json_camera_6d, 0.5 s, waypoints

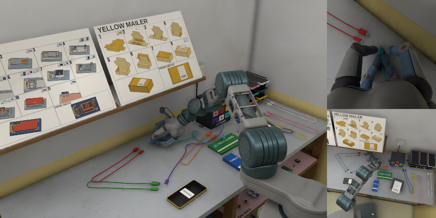R -29 147 1498, -69 59 43, 60 13 79, 16, tips 0 -26 158, 26 0 158, 0 9 158, -9 0 158. Base. Camera 854, -1 -88 -47
{"arm": {"position": [-0.029, 0.147, 1.498], "rotation": [-0.411, -0.798, 0.441, 0.601, 0.126, 0.789], "gripper": 0.016, "thumb": [0.000, -0.026, 0.158], "index": [0.026, 0.000, 0.158], "middle": [0.000, 0.009, 0.158], "ring": [-0.009, 0.000, 0.158]}, "base": [0.000, 0.000, 0.000]}

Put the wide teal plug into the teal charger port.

{"arm": {"position": [-0.002, 0.149, 1.475], "rotation": [-0.440, -0.786, 0.435, 0.583, 0.118, 0.804], "gripper": 0.023, "thumb": [0.000, -0.026, 0.157], "index": [0.026, 0.000, 0.157], "middle": [0.007, 0.016, 0.163], "ring": [-0.016, -0.007, 0.162]}, "base": [0.000, 0.000, 0.000]}
